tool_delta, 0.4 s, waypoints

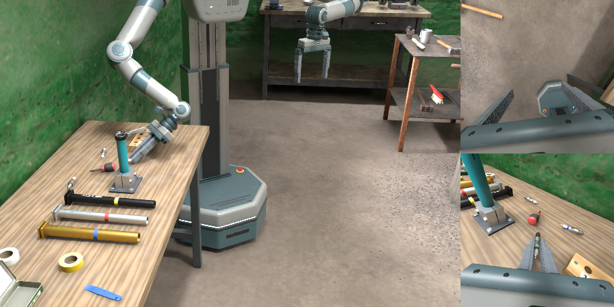R -372 829 1606, -71 57 -42, -51 0 86, 15. L 345 609 1926, 0 100 0, -89 0 -45, 128. Base. Camera 849, 0 45 89, 100 0 0

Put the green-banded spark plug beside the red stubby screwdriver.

R500500501499499499525 L500500500 B500500500
